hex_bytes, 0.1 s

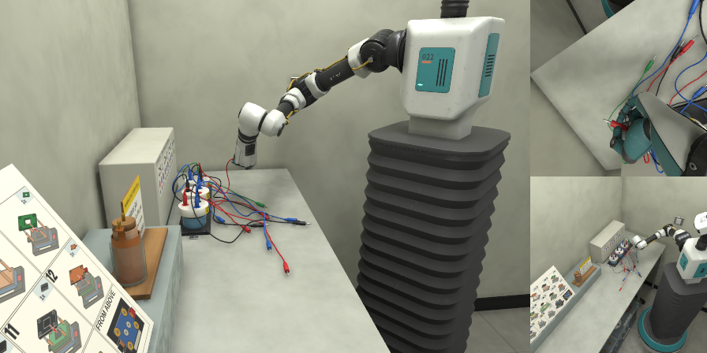R -88 371 1280, -45 36 82, 25 93 -27, 0, tips 18 35 106, 19 55 108, 7 45 62, -10 43 56, -22 42 51. Base. Camera 512, 0 33 95, 100 0 0

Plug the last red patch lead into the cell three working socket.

7637E27B27FC7E5972FFF7FF8147FE8097E67F0800800800800800800800800800800800800
